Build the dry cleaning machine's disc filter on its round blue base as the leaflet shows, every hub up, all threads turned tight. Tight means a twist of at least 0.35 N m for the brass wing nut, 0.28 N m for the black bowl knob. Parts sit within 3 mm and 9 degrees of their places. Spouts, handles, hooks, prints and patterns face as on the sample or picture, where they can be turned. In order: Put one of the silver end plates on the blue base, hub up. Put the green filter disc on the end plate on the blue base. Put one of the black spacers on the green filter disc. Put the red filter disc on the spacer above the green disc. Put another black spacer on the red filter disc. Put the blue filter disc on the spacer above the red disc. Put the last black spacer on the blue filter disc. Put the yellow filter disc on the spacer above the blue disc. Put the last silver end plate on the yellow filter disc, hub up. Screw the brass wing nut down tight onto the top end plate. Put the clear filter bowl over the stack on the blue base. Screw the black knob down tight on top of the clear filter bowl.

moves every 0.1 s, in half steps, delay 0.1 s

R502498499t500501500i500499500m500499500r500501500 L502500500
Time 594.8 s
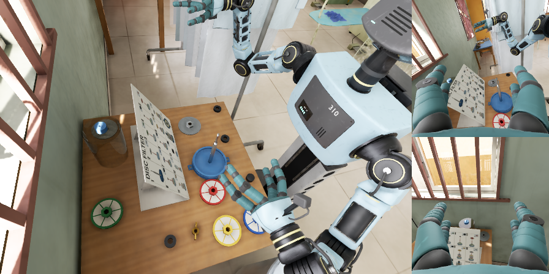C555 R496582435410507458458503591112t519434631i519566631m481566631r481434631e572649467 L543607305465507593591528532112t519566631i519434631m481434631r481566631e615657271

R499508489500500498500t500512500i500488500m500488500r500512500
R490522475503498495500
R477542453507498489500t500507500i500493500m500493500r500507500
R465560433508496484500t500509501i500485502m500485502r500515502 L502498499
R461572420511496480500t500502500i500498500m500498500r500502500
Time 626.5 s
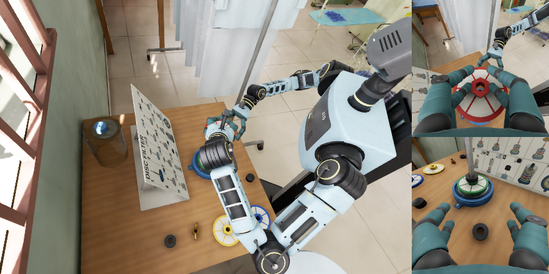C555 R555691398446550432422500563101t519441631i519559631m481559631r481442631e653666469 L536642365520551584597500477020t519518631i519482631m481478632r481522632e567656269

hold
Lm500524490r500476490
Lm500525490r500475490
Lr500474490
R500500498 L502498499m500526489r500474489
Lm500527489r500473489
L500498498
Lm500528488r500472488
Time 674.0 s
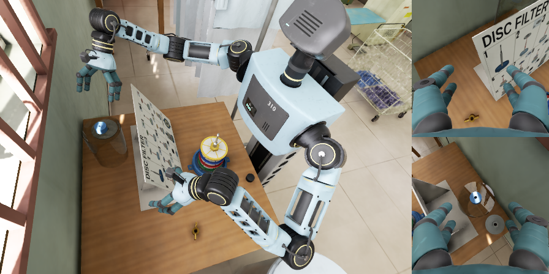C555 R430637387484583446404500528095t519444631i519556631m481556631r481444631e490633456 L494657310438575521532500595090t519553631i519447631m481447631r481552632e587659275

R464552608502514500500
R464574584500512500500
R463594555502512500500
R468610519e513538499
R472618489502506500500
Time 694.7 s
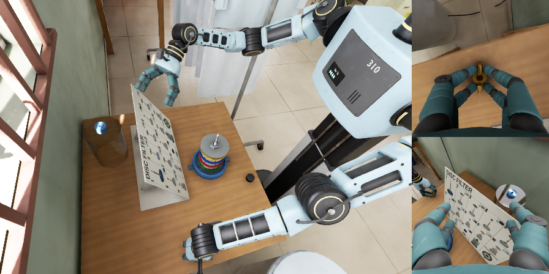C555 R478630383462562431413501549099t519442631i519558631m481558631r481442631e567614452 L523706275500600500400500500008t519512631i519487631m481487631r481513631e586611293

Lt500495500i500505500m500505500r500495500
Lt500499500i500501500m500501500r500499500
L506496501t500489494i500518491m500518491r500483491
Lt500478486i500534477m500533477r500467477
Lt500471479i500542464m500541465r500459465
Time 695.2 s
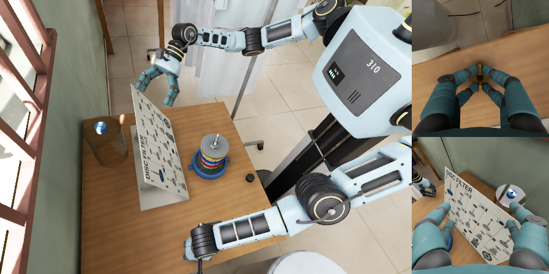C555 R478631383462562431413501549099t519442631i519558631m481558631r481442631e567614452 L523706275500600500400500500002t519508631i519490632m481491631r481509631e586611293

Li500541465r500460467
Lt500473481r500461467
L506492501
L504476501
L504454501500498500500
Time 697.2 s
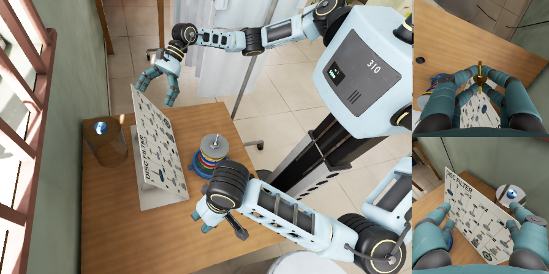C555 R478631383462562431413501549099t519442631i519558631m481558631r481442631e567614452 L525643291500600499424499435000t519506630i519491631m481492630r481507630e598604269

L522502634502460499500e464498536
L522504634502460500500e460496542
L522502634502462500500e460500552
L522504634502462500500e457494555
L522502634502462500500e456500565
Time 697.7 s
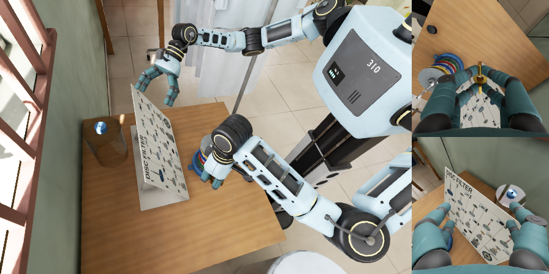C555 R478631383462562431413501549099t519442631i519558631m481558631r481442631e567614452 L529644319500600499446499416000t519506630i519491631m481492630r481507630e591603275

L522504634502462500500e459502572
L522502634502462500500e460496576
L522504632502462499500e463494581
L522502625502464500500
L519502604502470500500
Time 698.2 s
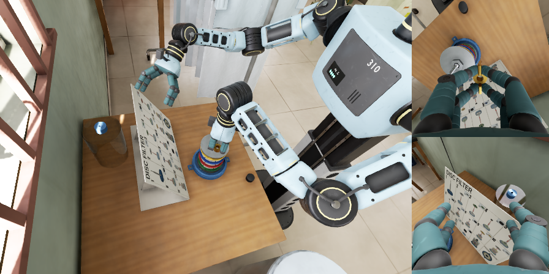C555 R478631383462562431413501549099t519442631i519558631m481558631r481442631e567614452 L533645345500600499470499405000t519506630i519491631m481492630r481507630e582602290

L515500578502478500500
L509500544502486500500
hold
hold
hold
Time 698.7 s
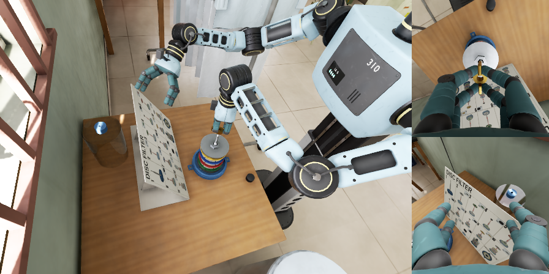C555 R478631383462562431413501549099t519442631i519558631m481558631r481442631e567614452 L535646364500600500488500401000t519506630i519491631m481492630r481507630e578603302

hold
L504498499t500474483i500541464
L504510499
L503530497
L501554494
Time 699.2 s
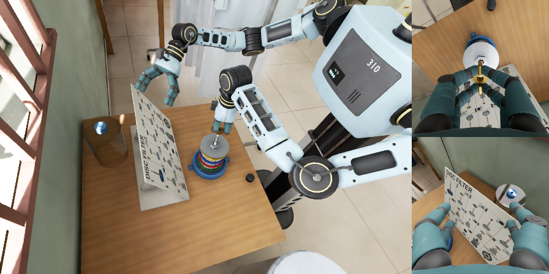C555 R478631383462562431413501549099t519442631i519558631m481558631r481442631e567614452 L535647364500600500488500401000t519506630i519492631m481492630r481507630e579603302

L501572494
L503570497
L505556497
L502534499
L500518500
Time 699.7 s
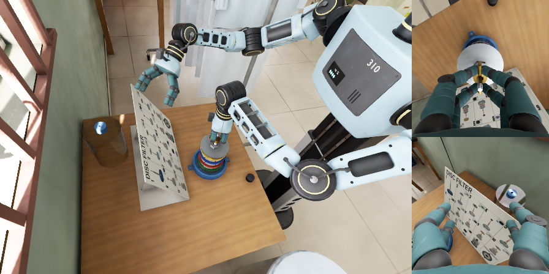C555 R478631383462562431413501549099t519442631i519558631m481558631r481442631e567614452 L535659363500600500488500401000t519506630i519492631m481492630r481507630e581607302

L500508498
L503502497
L505500495
L507500496
L506500500
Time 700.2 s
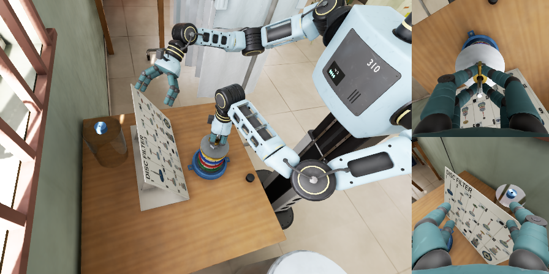C555 R478631383462562431413501549099t519442631i519558631m481558631r481442631e567614452 L535662363500600500488500401000t519506630i519492631m481492630r481507630e582608302

L505502503
L503502503
L502504499
L503504497
L503504497
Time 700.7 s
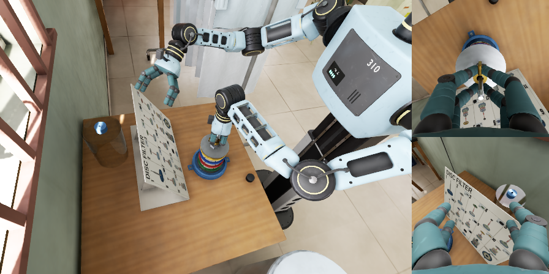C555 R477631383462562431413501549099t519442631i519558631m481558631r481442631e567614452 L535663364500600500488500401000t519506630i519492631m481492630r481507630e582608302

hold
L502500499
hold
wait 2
L502500499500524500500
L502500499500552500500
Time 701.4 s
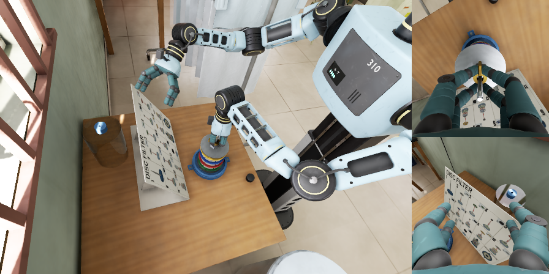C555 R478631383462562431413501549099t519442631i519558631m481558631r481442631e567614452 L535663364500600500487500401000t519507630i519492630m481493630r481508630e582609302

L504500499500586500500t500475484
L504500499500610500500
L504500499500624500500
L504500499500630502500
L504500499500632502500
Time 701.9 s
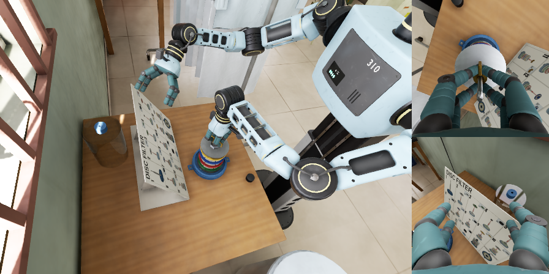C555 R477631383462562431413501549099t519442631i519558631m481558631r481442631e567614452 L535663364500600501426501433000t519507630i519492630m481493630r481508630e580605301

L504500499500634502500
L504500499500634500500
L504500499500632500500
L505500497500632500500
L505500497500632502500
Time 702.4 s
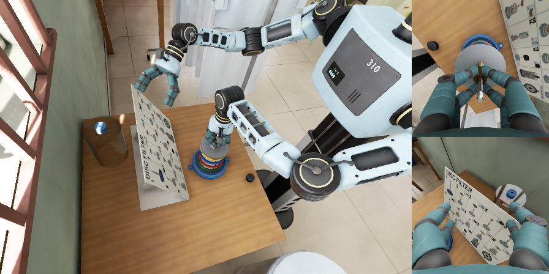C555 R477631383462562431413501549099t519442631i519558631m481558631r481442631e567614452 L535664364500600500403500524000t519507630i519492630m481493630r481508630e577600300

L505500497500632502500
L505500497500632502500
L503500497500634500500
L503500497500634500500
L503500497502632500500
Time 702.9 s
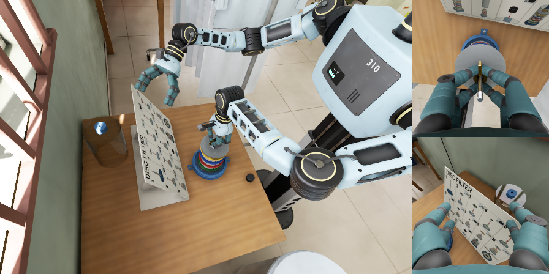C555 R478631383462562431413501549099t519442631i519558631m481558631r481442631e567614452 L535664364500600500467500594000t519507630i519492630m481493630r481508630e576595299

L503500497502632500500
L503500497502632500500
L503500497500632500500
L503500497500632500500
L503500497500634500500
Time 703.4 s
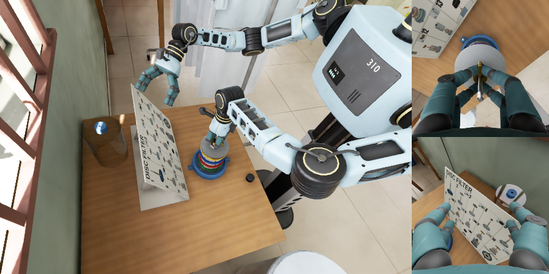C555 R478631383462562431413501549099t519442631i519558631m481558631r481442631e567614452 L535664364500600500560500580000t519507630i519492630m481493630r481508630e574592299

L503500497502634500500
L503500497502632500500
L502500499502632500500
L502500499500632500500
L502500499500632500500
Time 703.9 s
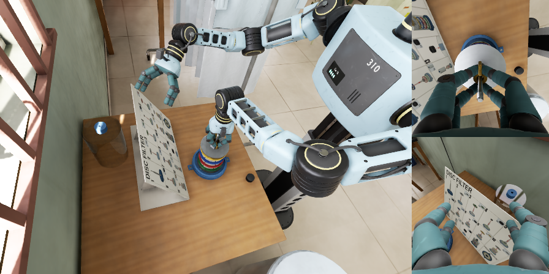C555 R478631383462562431413501549099t519442631i519558631m481558631r481442631e567614452 L535664364500600500600500494000t519507630i519492630m481493630r481508630e573589300

L502500499500628500500
L502500499500608500500
L502500499500582500500
L502500499500548500500
hold
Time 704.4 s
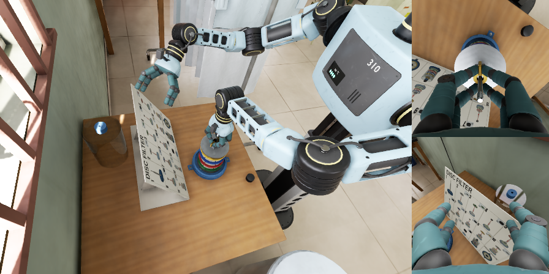C555 R478631383462562431413501549099t519442631i519558631m481558631r481442631e567614452 L535664364500600500565500424000t519507630i519492630m481493630r481508630e573587300

hold
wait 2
L502486499t500486493i500524485m500523486r500477486
L502474499500494498500t500499500i500499500m500501500r500501500
L502466499500468500500t500502500i500498500m500498500r500502500e500494494
L504464499502436500500t500504500i500496500m500496500r500504500
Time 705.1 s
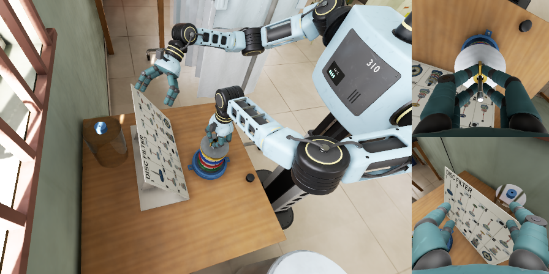C555 R477631383462562431413501549099t519442631i519558631m481558631r481442631e567614452 L535663364500600499561499421001t519508631i519491631m481492631r481508631e573586300

L505472497500404502500t500509499i500490500m500490499r500510500
L505490497500384500500t500511500i500489500m500489500r500511500
L500498498500374500500
L500500498500370500500i500495500
L502500499500370500500r500502500
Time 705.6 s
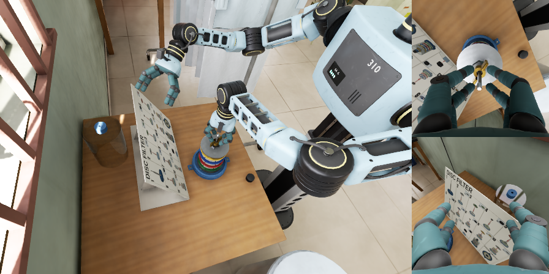C555 R478630383462562431413501549099t519442631i519558631m481558631r481442631e567614452 L536659364500600500597500476023t519520631i519481631m481481631r481519631e573586299

L502498499500370500500
L504498499500370500500
L503498497500370500500
L503500497500370500500
L502498499500370500500
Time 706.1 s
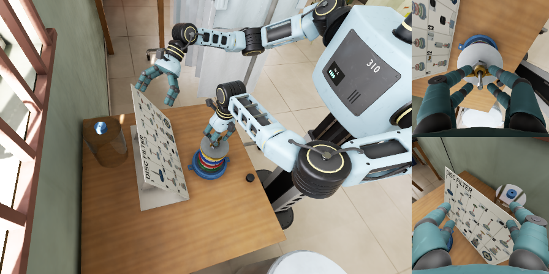C555 R478631383462562431413501549099t519442631i519558631m481558631r481442631e567614452 L535659364500600500575500566026t519521631i519479631m481479631r481521631e573588299

L502498499500370502500
L504498499500370500500
L504500499500370500500e508524502
L502500499500370500500
L502498499498370500500
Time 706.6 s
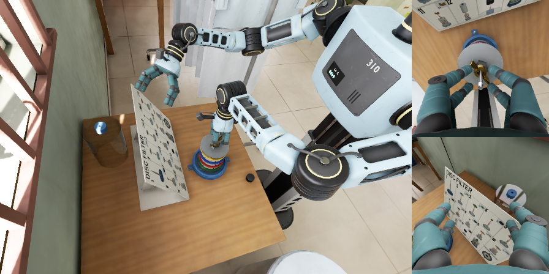C555 R478631383462562431413501549099t519442631i519558631m481558631r481442631e567614452 L535659364500600500488500599026t519521631i519479631m481479631r481521631e574591298

L502498499498370500500
L502498499500370500500
L502500499500370500500
L502498499500370500500
L502500499498370500500
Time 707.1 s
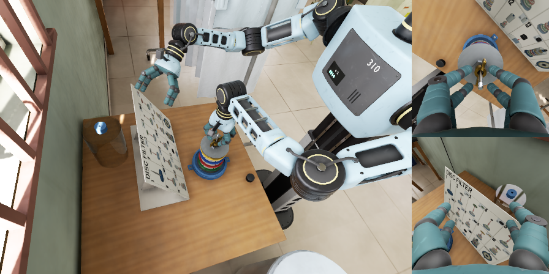C555 R478631383462562431413501549099t519442631i519558631m481558631r481442631e567614452 L535658364500600500411500546026t519521631i519479631m481479631r481521631e576596299

L502498499498370500500
L502500499500370500500
L502498499500370500500
L502498499500370500500
L504498499500370500500
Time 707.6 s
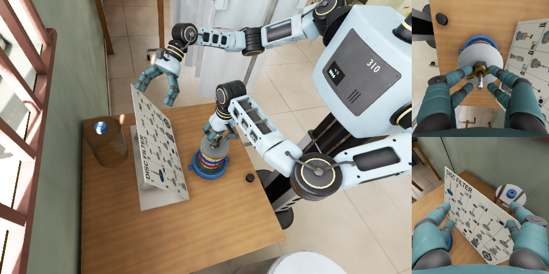C555 R478631383462562431413501549099t519442631i519558631m481558631r481442631e567614452 L535658364500600500408500461026t519521631i519479631m481479631r481521631e577600299

L505498497500370500500
L503500497498370500500
L502500499498372500500
L502506499500382500500
L502514499500398500500
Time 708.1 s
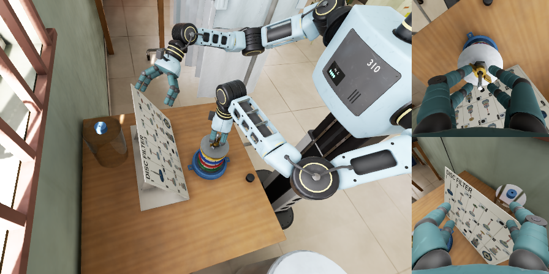C555 R478631383462562431413501549099t519442631i519558631m481558631r481442631e567614452 L535658363501600500489500401026t519521631i519479631m481479631r481521631e579604301

L502524499500432500500
L502530499
L502522499500488502500
L502512499
hold
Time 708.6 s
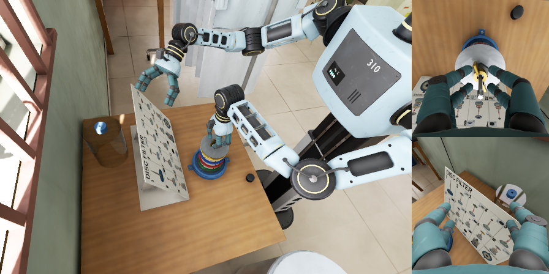C555 R478631383462562431413501549099t519442631i519558631m481558631r481442631e567614452 L535663364501600500536500407026t519521631i519479631m481479631r481521631e581608302

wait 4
L503498497
hold
hold
hold
L503498497500526500500t500496500i500504500m500505500r500496500
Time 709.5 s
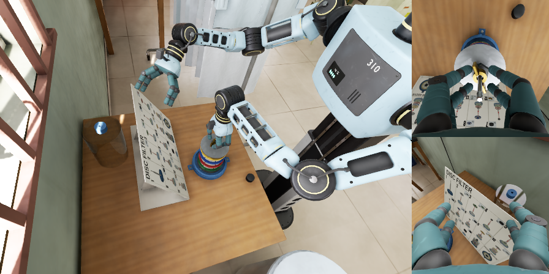C555 R478631383462562431413501549099t519442631i519558631m481558631r481442631e567614452 L535664363500600500536500407026t519521631i519479631m481479631r481521631e582608302

L502500499500554500500
L502500499500590500500t500496500i500504500
L502500499500612500500t500496500i500499500m500505500r500501500
L505498497500628500500t500496500i500499500m500505500
L505500497502632500500t500496500m500505500r500501500
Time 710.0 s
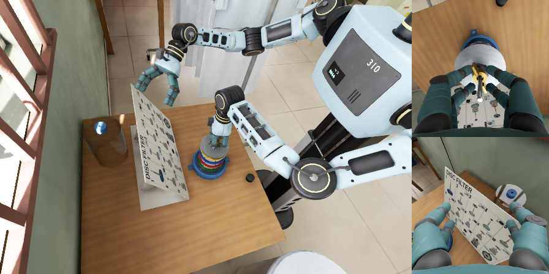C555 R478631383462562431413501549099t519442631i519558631m481558631r481442631e567614452 L535664363500600499493499400020t519517631i519480631m481484631r481519631e580606301

L503500497500634500500t500496500m500505500
L503500497500634500500t500496500m500505500
L503498497500636500500t500496500m500505500
L502498499500636500500t500496500m500505500
L502500499500636500500t500496500m500505500
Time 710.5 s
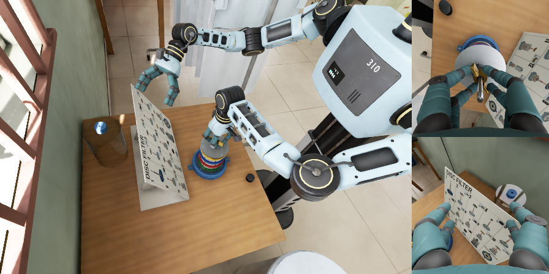C555 R478631383462562431413501549099t519442631i519558631m481558631r481442631e567614452 L535664363500600500413500451016t519511631i519479631m481490631r481521631e578601300

L502500499500636500500t500496500m500505500
L503500497500636500500t500500499i500502500m500502499
L503498497500636500500t500494496i500514495m500513493r500486495
L502500499500634500500t500483490i500531486m500528481r500469486
L502498499502634500500t500475483i500542473m500539467r500456472
